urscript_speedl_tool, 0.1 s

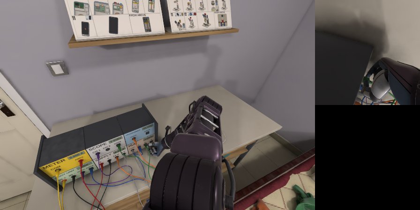R -65 660 416, -100 8 1, 8 100 -6, 0, tips 14 29 91, 16 45 92, 6 38 53, -8 36 47, -19 35 43. Base. Head -66 39. Camera 1503, 0 63 78, 100 0 0

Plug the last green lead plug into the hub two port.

speedl(in_tool([0.013, -0.002, 0.015, -0.08, 0.05, -0.04]), a=5)
rq_move(255)
set_thumb([0.000, 0.000, 0.000])
set_index([0.000, 0.000, 0.000])
set_middle([0.000, 0.000, 0.000])
set_ring([0.000, 0.000, 0.000])
set_little([0.000, 0.000, 0.000])
set_base([0.000, 0.000, 0.00])
set_head([0.00, 0.00])
